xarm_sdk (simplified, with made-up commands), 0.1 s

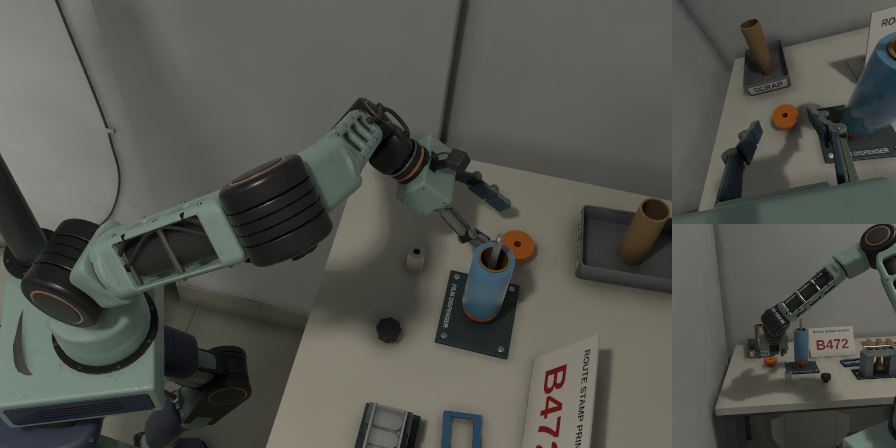R 623 100 72, 73 -23 -65, -29 -96 1, 80. Base. Camera 294 -575 1116, 7 56 -83, 99 -12 -1
arm.set_servo_cartesian([622.7, 100.3, 72.4, 179.3, -49.6, -16.4])
arm.set_gripper_position(492)
base.move(0.0, 0.0, 0.0)

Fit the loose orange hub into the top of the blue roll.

arm.set_servo_cartesian([632.2, 96.1, 64.4, 179.4, -49.7, -16.4])
base.move(0.1, 0.1, 0.0)
